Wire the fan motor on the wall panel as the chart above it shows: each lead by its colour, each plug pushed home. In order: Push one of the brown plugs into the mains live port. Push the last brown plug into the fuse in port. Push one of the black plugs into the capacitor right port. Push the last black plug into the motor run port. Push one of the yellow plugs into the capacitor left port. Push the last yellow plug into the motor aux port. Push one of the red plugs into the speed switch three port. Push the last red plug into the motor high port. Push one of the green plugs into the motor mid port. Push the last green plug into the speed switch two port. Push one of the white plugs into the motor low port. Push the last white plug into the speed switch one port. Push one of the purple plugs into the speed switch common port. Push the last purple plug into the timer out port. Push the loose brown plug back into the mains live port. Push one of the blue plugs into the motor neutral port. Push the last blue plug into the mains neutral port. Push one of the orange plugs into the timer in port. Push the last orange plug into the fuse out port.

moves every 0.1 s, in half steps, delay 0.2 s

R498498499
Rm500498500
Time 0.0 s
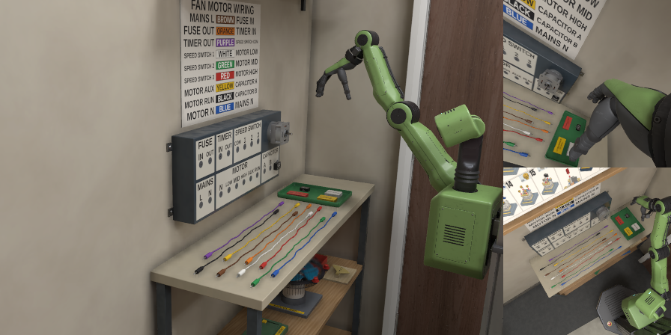C513 R572544720499600499416500555096t515488623i521606624m504606625r487607622e625555683

R501498498i498500500m500481499r500489501
Ri496500500m500456485r500458494
Ri495500500m502445462r502437467
Rm502460457r503450448
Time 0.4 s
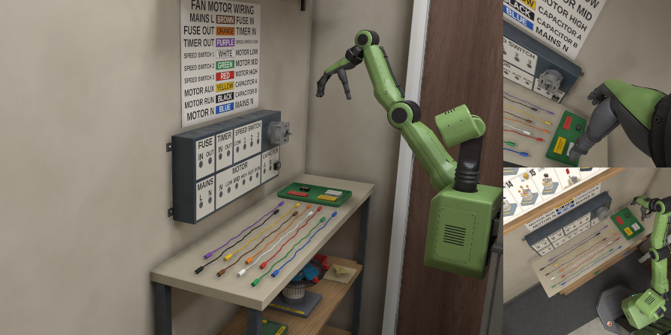C513 R572544720500600499416500555096t515488623i520606624m504593625r487599622e625555682

Ri498500500m502483470r502479458
Rr501497480
Rm500499494r500499493
Rt500501500i500499500m500500495r500500495
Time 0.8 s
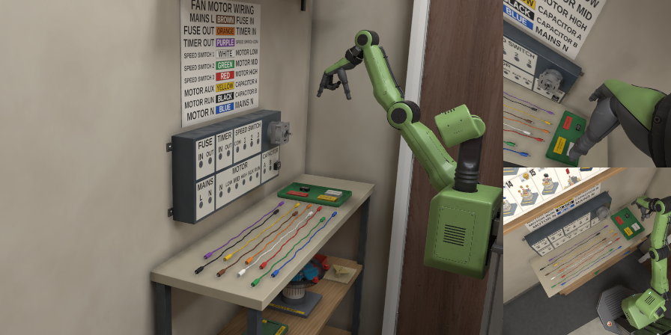C513 R572544720500600499416500555072t515488623i516605624m506543579r490540571e625555683

R484504507504502505500t500509501i500491501
R460510520512502512500t500514501i500488501
R435526534516504519500t500514499i500485495
R421542539519504523500t500512493i500486489
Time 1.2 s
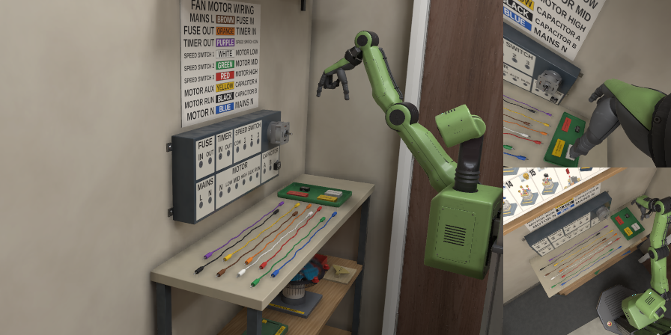C513 R570545721497600501417497555063t515493624i515599625m506543574r490540567e624557683

R415558537520506528500t500513485i500486483
R414570530521506531500t501510485i501489488
R416584524520506533500t501511489i501490494
R418594516519504535500t501512495i501491499
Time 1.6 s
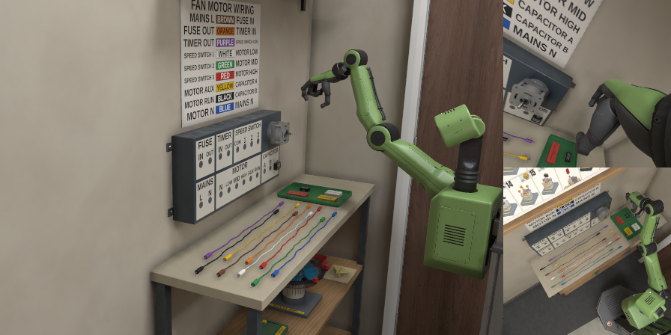C513 R552557733475595517422470555031t516514611i516577609m506543574r490540566e608583693

R425602509518504536500i501495500
R432606504518502539500t501508500i501495500
R440600499517502538500t500499499i501496498r500500499
R453588493514500532500t500495500i500498500
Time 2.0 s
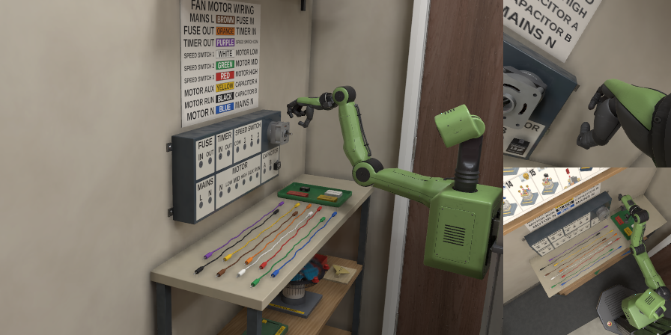C513 R538575739454584529433446552017t517525606i517569608m506543574r490540566e603609696

R468562488510500522500t500501500i500499500
R482530487t500503500
Rr500500501
Rt500503499i500495499r500501500
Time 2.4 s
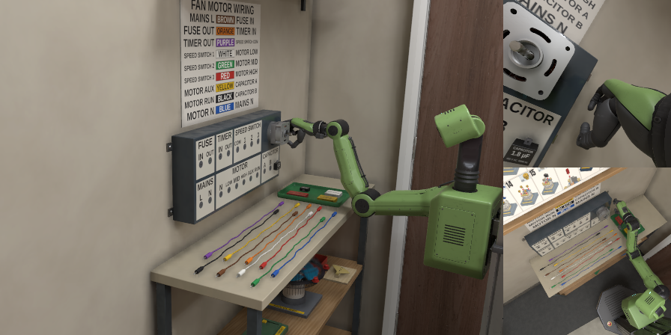C513 R530591740438570535446429546015t517525606i518566607m506543574r490540565e604637693

Rt501509497i502489496m500500497r500501498
Rt500501500i500499500m500501500r501500500
R491500488i499504501m500500501r500499501
R491496488t500496502
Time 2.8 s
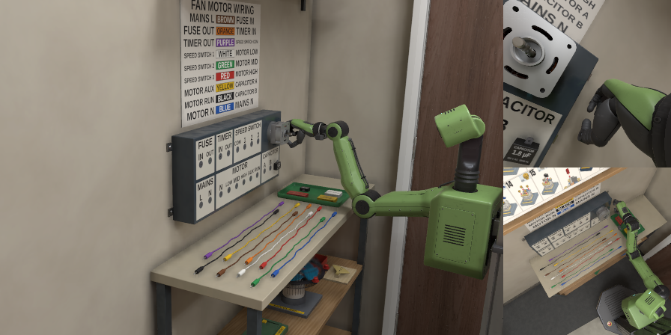C513 R530591740438570535446429546004t518532605i519559605m506543572r490541565e604638693

R492488486i499503501e502490501
R492476486e502480501
R492466486e502470501
R492458486e502462501
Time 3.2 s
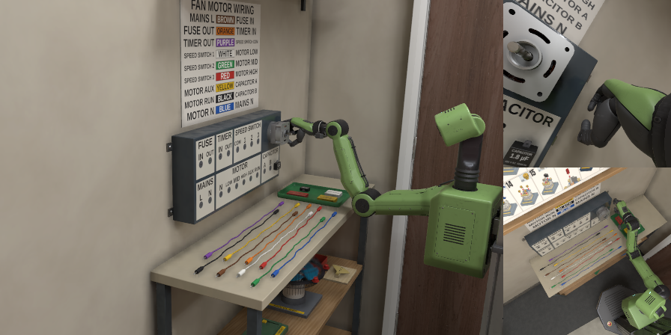C513 R530589741438570535446429546011t517528606i517565607m506543574r490540566e604636693

R492450486e501454503
R492456486e502460501
R491460488e502462501
R491462488e502464501
